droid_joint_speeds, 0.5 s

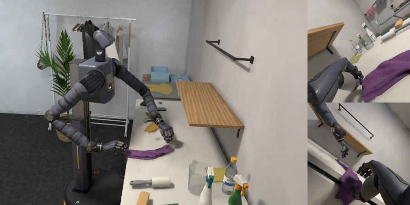R joints -50 11 0 105 -2 37 8, 288 -244 122, 80 14 -58, 57 10 81, 51, tips 15 14 124, 21 80 125, 4 80 125, -13 80 122, -28 83 109. L joints 47 22 -84 86 -5 -22 64, 557 -101 167, 33 -34 -88, -62 63 -47, 0, tips 14 -42 123, 22 -50 125, 4 -50 125, -13 -51 122, -28 -53 109. Torso joints 751. Base. Camera 683 -1699 1042, -14 93 -35, 98 17 6

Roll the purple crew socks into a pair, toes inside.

[-0.03, 0.00, 0.01, -0.02, 0.00, 0.05, 0.00, 0.34, 0.000, -0.012, 0.000, 0.000, 0.012, 0.000, 0.000, 0.013, 0.000, 0.000, 0.012, 0.000, 0.002, 0.012, 0.000, -0.07, -0.13, 0.07, -0.20, -0.09, 0.07, 0.00, 1.00, 0.000, 0.000, 0.000, 0.000, 0.000, 0.000, 0.000, 0.000, 0.000, 0.000, 0.000, 0.000, 0.000, 0.000, 0.000, 0.000, 0.000, 0.000, 0.000]
